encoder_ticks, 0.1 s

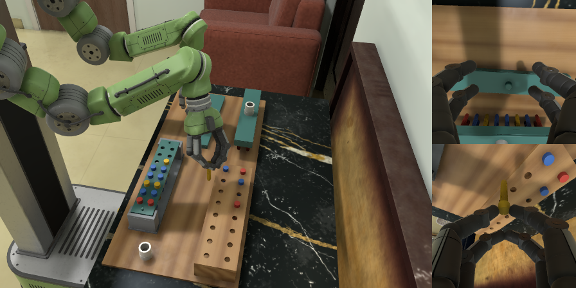R joints -22 9 21 84 107 132 105, 558 -116 884, 28 -32 -91, 76 65 1, 11, tips 18 -13 147, 18 14 146, -18 8 144, -18 -6 144. L joints 4 -10 25 98 120 148 26, 426 223 823, 0 0 -100, 0 100 0, 71, tips 18 43 146, 18 -43 146, -18 -43 146, -18 43 146. Torso joints 724. Base. Camera 668 -792 1597, -11 72 -69, 98 18 4
1801,2155,2287,3006,3271,3546,3246,11,18,-13,147,18,14,146,-18,8,144,-18,-6,144,2095,1937,2329,3159,3413,3728,2343,71,18,43,146,18,-43,146,-18,-43,146,-18,43,146,724,0,0,2048

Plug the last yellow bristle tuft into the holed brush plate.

1752,2072,2328,3069,3205,3621,3226,0,18,-7,144,18,4,142,-18,5,143,-18,-5,143,2095,1937,2329,3158,3413,3727,2344,71,18,44,146,18,-43,146,-18,-44,146,-18,44,146,724,0,0,2048
